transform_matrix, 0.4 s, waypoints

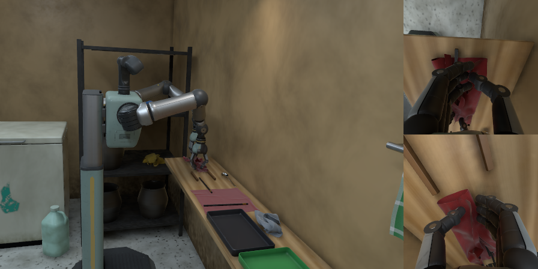R 499 -2 25, -3 0 -100, -95 31 3, 20, tips 0 -19 145, 23 18 147, 0 18 147, -23 18 146. L 539 200 46, 0 -1 -100, 100 -2 0, 0, tips 0 6 143, 23 -3 144, 0 -11 147, -23 -2 144. Base. Camera -91 -1903 691, 29 93 -23, 96 -29 6
right matrix: -0.305 -0.952 -0.035 0.499 -0.952 0.306 0.001 -0.002 0.010 0.033 -0.999 0.025; gripper: 0.020; thumb: 0.000 -0.019 0.145; index: 0.023 0.018 0.147; middle: 0.000 0.018 0.147; ring: -0.023 0.018 0.146
left matrix: 0.018 1.000 0.005 0.539 1.000 -0.018 -0.007 0.200 -0.007 0.005 -1.000 0.046; gripper: 0.000; thumb: 0.000 0.006 0.143; index: 0.023 -0.003 0.144; middle: 0.000 -0.011 0.147; ring: -0.023 -0.002 0.144
base: 0.000 0.000 0.000

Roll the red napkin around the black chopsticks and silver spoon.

right matrix: -0.305 -0.952 -0.035 0.501 -0.952 0.305 0.001 -0.003 0.010 0.033 -0.999 0.025; gripper: 0.002; thumb: 0.000 -0.009 0.141; index: 0.023 0.011 0.145; middle: 0.000 0.011 0.145; ring: -0.023 0.012 0.145
left matrix: 0.017 1.000 -0.001 0.539 1.000 -0.017 -0.003 0.200 -0.003 -0.001 -1.000 0.046; thumb: 0.000 0.000 0.140; middle: 0.000 -0.003 0.144
